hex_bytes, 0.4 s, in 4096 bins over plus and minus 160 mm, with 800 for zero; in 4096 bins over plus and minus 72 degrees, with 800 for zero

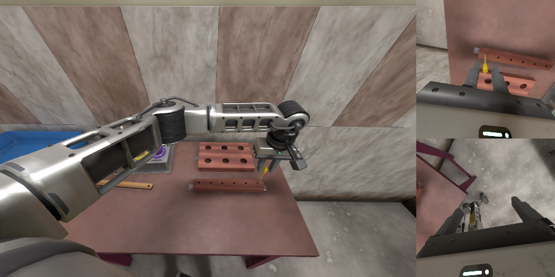R 449 289 26, 0 100 0, 81 0 -59, 110. L 195 395 278, 0 100 0, -100 0 5, 29. Base. Camera 1341, 0 68 73, 100 0 0

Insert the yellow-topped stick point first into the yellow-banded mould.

8008008008008008000007FE80384D800800800BC6800800800
